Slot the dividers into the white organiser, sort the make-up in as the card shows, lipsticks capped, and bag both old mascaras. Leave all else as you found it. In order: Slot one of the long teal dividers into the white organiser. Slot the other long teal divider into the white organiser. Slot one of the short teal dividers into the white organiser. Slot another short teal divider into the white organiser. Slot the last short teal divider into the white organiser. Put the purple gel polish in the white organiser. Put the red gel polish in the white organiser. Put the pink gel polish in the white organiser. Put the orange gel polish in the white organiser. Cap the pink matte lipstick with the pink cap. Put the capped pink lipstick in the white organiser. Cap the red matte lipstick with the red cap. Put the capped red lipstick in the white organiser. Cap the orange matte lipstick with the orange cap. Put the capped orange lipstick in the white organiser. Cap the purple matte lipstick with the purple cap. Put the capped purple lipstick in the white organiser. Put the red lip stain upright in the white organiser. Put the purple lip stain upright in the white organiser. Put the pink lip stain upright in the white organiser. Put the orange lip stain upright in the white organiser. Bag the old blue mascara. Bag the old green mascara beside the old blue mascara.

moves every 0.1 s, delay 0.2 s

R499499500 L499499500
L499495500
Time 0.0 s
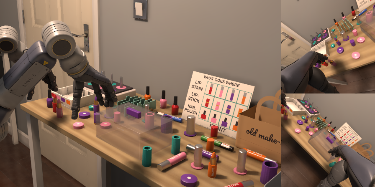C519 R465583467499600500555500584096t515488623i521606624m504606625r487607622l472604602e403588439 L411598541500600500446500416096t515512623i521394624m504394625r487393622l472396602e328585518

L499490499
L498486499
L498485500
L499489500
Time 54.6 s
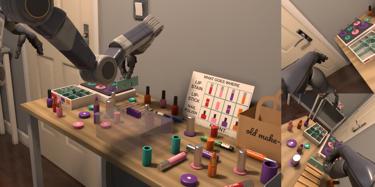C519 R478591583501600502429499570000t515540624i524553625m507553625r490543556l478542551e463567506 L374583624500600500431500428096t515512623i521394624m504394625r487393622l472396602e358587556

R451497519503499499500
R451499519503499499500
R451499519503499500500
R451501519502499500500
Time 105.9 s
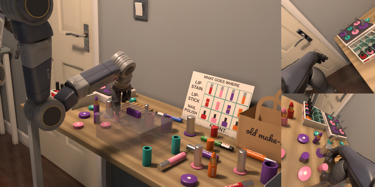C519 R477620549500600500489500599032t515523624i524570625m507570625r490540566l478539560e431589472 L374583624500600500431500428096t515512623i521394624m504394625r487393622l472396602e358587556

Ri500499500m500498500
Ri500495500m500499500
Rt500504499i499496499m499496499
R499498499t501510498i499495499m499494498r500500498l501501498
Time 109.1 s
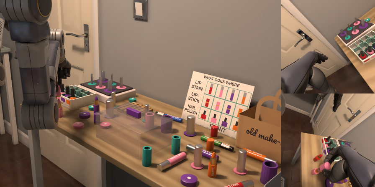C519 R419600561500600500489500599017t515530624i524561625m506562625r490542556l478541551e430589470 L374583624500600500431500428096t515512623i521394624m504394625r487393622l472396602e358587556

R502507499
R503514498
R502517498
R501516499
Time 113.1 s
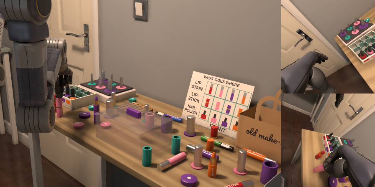C519 R420607561500600500489500599000t515543623i523550625m506549625r490541557l479541552e428589465 L374583624500600500431500428096t515512623i521394624m504394625r487393622l472396602e358587556

R499495498t500483501i502520502m501519501r500500508l500499506
R499497498t500482501i500514500m500517501l500500504
Rt500488501i499510500l500500503
Ri499503499m500504500l500500502
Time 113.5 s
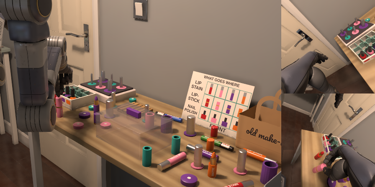C519 R420606560500600500489500599021t515529624i525566626m507566625r491540564l479539557e428589466 L374583624500600500431500428096t515512623i521394624m504394625r487393622l472396602e358587556

R500501499
R500502499
R500509500
R500516500t500505500i500495500m500496500
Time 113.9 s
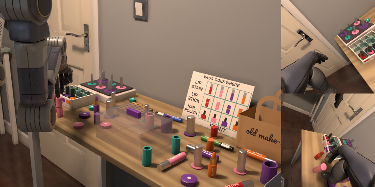C519 R420606560500600500489500599030t515524624i524569626m506569625r490540566l478539559e428589466 L374583624500600500431500428096t515512623i521394624m504394625r487393622l472396602e358587556

R500513499t500506500m500495500
R500505499i500494500m500495500
R500501499t500505500i500495500m500495500
Rt500499500i500498500m500498500
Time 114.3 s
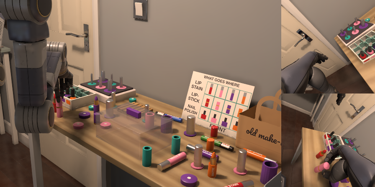C519 R420611561500600500489500599021t515529624i524564626m506565625r490540566l478539559e428589464 L374583624500600500431500428096t515512623i521394624m504394625r487393622l472396602e358587556

R500501499t500504499i500498499m500499499
Rt501509497i499497498m500498498r500500497l500500497
R500497499t501510497l501500497
R500491499t501510498i499495499m500496499
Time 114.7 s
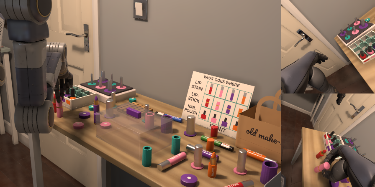C519 R420611561500600500489500599018t515530624i524563625m506563625r490540565l478539559e428589463 L374583624500600500431500428096t515512623i521394624m504394625r487393622l472396602e358587556

R499484499t501508498r499500497l501501498
R499480499t501507499l501501498
R500479499t501507498r500500497l500500498
R500481499r500501497l500500498
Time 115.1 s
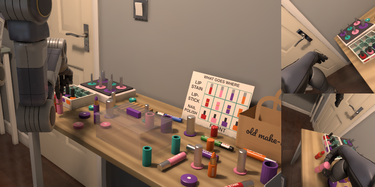C519 R420605561500600500489500599017t515531624i524563626m507563625r490540561l479540555e429589466 L374583624500600500431500428096t515512623i521394624m504394625r487393622l472396602e358587556

R499489498
R499496498t501508498r500501497l500501498
R500499499
hold
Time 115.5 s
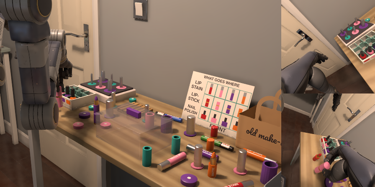C519 R420600561500600500489500599017t515530624i524563625m507562625r490541558l478541553e430589469 L374583624500600500431500428096t515512623i521394624m504394625r487393622l472396602e358587556

Rr500501499l500501498
hold
R500494499
R500483501r499501499
R500472509
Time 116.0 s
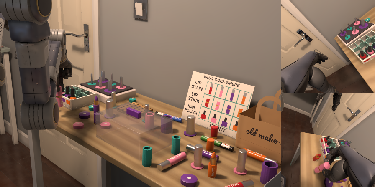C519 R420599561500600500489500599017t515530624i524563625m507562625r490542556l478542551e430589470 L374583624500600500431500428096t515512623i521394624m504394625r487393622l472396602e358587556

R501465522
R501469536500500501500
R502479546
R502490551501500501500
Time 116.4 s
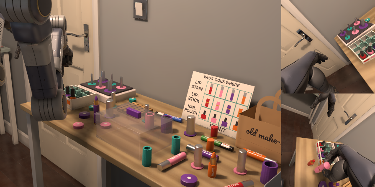C519 R421586570500600500489500599017t515530624i524563625m507562625r490543556l478542550e435586488 L374583624500600500431500428096t515512623i521394624m504394625r487393622l472396602e358587556

R502496553501500502500t501509498
R503503552t501511497i499494498m499496498
R502511550t502512497i499493498m499495498
R502517539502501501500
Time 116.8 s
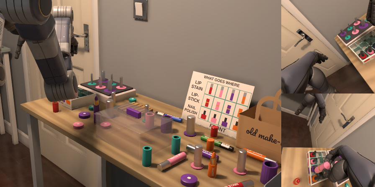C519 R421584594498600500489500599017t515531624i524563625m506562625r490543556l478542550e438577506 L374583624500600500431500428096t515512623i521394624m504394625r487393622l472396602e358587556

R501520523t502512497
R501516509
R500508501
Rt501510497m500496499
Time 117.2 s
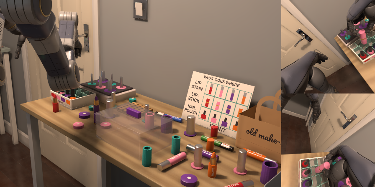C519 R422592606497600501490499599016t515531624i524562625m506562624r490543556l478542550e438574511 L374583624500600500431500428096t515512623i521394624m504394625r487393622l472396602e358587556

R500500498t501508498i499494498m500497499
hold
hold
Ri499495499
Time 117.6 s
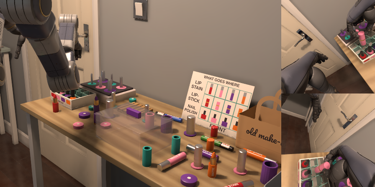C519 R422592606497600501490498599017t515531624i524562625m506562625r490543556l478542550e438574511 L374583624500600500431500428096t515512623i521394624m504394625r487393622l472396602e358587556

R500501498
R501510499
R502521499
R501529499
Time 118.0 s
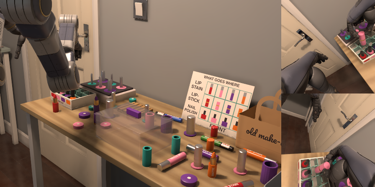C519 R422594606497600501490498599017t515531624i524563626m506562625r490543556l478542550e437575510 L374583624500600500431500428096t515512623i521394624m504394625r487393622l472396602e358587556

R500532499
R500527498
R500519498t501506498i499496498m500498499
R500510499t500502500i500499500m500499500
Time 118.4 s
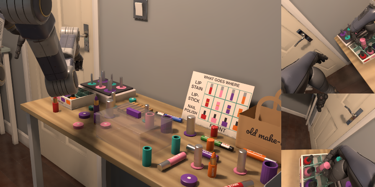C519 R422607606497600501490499599017t515531624i524563626m506562625r490543556l478542550e437578506 L374583624500600500431500428096t515512623i521394624m504394625r487393622l472396602e358587556

R500503499t500499500i500501500m500501500
Rt500498500i500503500m500503500
Rt500497500i500504500m500504500
Rt500497500i500504500m500504500
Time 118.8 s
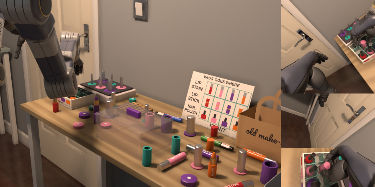C519 R422610606497600501490498599020t515529624i524564626m506563625r490543556l478542550e437578505 L374583624500600500431500428096t515512623i521394624m504394625r487393622l472396602e358587556

Ri500504500m500502500r500499502l500499501
Ri500502500m500501500r500498504l500499503
Rr500499503l501498506
Rm500501501r500499506l500499504
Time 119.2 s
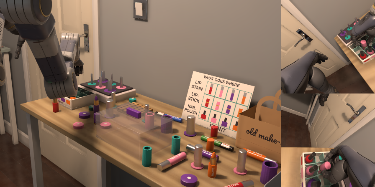C519 R422610606497600501490498599026t515526624i524568626m506567625r490541558l478541552e437578505 L374583624500600500431500428096t515512623i521394624m504394625r487393622l472396602e358587556

Ri500499500
R500498499r500500504l500500502
Rr500500502
Rr500500502
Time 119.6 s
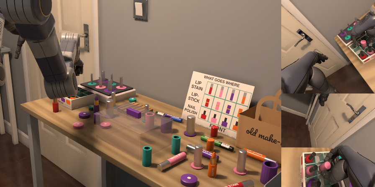C519 R422610606497600501490498599027t515526624i524568626m506568626r490541564l478540556e437578505 L374583624500600500431500428096t515512623i521394624m504394625r487393622l472396602e358587556

Rl501500502
R500494498r500500502
R500483498
R506472495
R515464490500502500500l500499501
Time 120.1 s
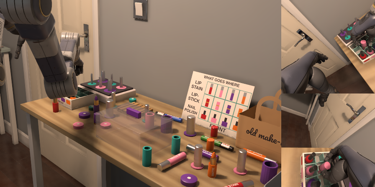C519 R422608606497600501490498599027t515526624i524568626m506568626r490541566l479540559e437578506 L374583624500600500431500428096t515512623i521394624m504394625r487393622l472396602e358587556

R526465483500504500500t500497500i500503500m500503500
R536473477500505500500
R543483472499506500500
R546488471499506500500
